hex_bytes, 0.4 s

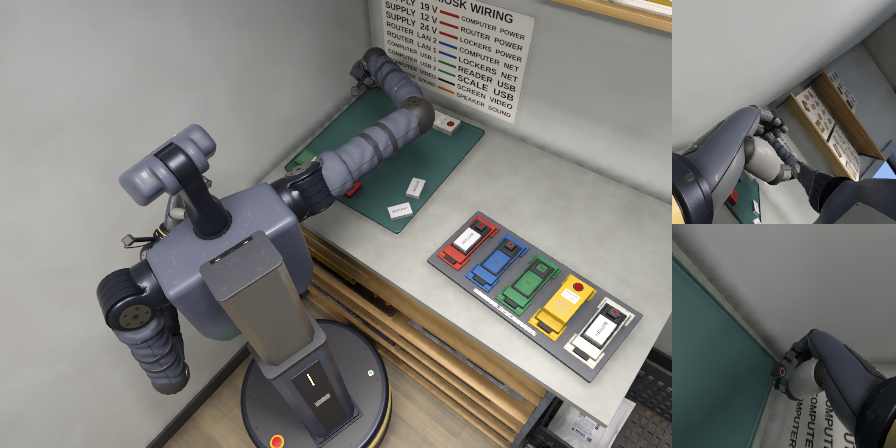R -43 1061 1331, 29 91 31, -73 0 68, 8, tips 15 31 124, 16 62 126, 7 45 63, -10 43 56, -22 42 51. L -464 872 761, 93 -38 0, 14 34 -93, 52, tips 15 -14 124, 21 -80 125, 4 -80 125, -12 -81 122, -27 -83 109. Base. Camera 1154, -12 80 58, 99 15 0

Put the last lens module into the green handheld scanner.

800800800800800800FFF80080080080080080080080080080080080080080080080080080080080080075C8008008008008008008008008008008008008008008006A2800802
